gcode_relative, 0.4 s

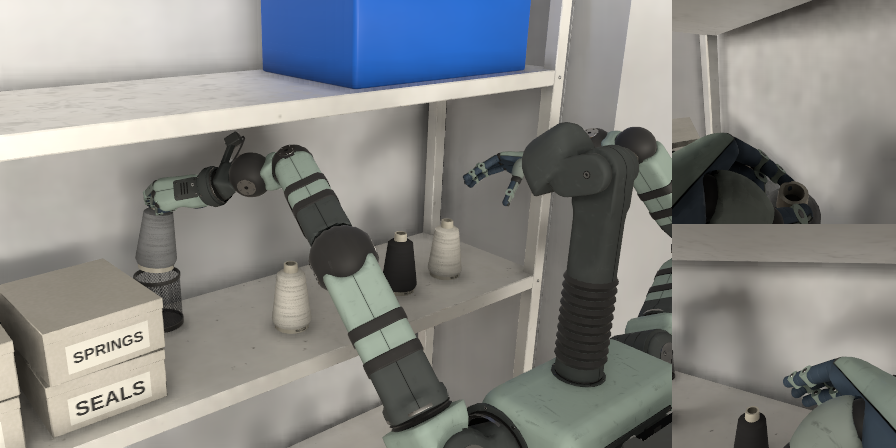R 429 -236 227, 16 75 -64, 97 -1 23, 81, tips 13 -10 103, 18 89 104, 3 90 105, -11 90 102. L 704 284 229, 82 -6 -56, -18 -97 -16, 6, tips 13 -30 104, 13 -59 105, 5 -37 53, -9 -36 47. Camera -401 748 599, 75 -57 -33, -60 -80 0

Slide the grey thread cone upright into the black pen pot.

T2 G91 G1 X-0.1 Y3.4 Z-8.1 A0.0 B0.0 C0.0 S0.0
